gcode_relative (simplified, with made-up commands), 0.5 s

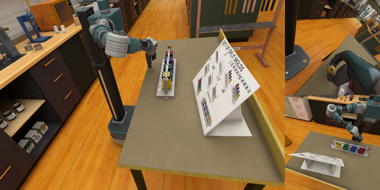R 313 -49 896, 0 0 -100, -31 95 0, 25, tips 15 28 124, 24 67 125, 6 68 125, -10 41 57, -21 40 52. Base. Camera 592 -1074 1481, -27 73 -62, 96 23 -14

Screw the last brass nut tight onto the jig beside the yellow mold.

G91 G1 X1.7 Y-3.5 Z2.1 A0.1 B0.0 C1.3 S9.5
M100 (thumb) -0.1 1.0 -0.1
M100 (index) -0.4 -2.4 -1.1
M100 (middle) 0.4 -2.9 -0.7
M100 (ring) -0.4 0.8 -0.9
M100 (little) -0.3 1.0 -0.7
